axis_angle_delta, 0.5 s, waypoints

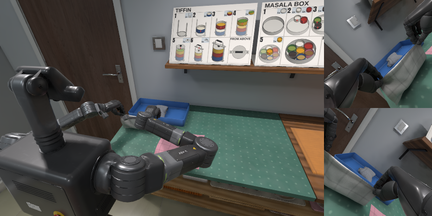R 555 -85 905, 48 4 -88, 87 8 48, 0, tips 15 35 125, 18 48 125, 4 48 126, -13 48 122, -27 49 110. L 557 116 906, 44 -19 -88, -81 34 -48, 0, tips 16 -37 124, 21 -50 126, 3 -45 125, -12 -47 122, -27 -49 110. Base. Camera -196 -424 1509, 78 29 -55, 30 -95 -7

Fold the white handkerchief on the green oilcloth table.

right position: -6.0 0.1 -2.7; rotation: -0.02 0.93 -0.36 3.4; thumb: 0.3 2.2 -0.8; index: 0.1 -1.1 -0.5; middle: 0.1 -0.6 -0.3; little: 0.0 0.0 0.0
left position: -6.1 -0.1 -2.7; rotation: 0.16 0.59 0.79 5.0; thumb: 0.1 -1.7 -0.6; index: -0.1 1.3 -0.5; middle: 0.1 0.4 -0.2; little: -0.1 0.1 0.0
base: 0.0 0.0 0.0
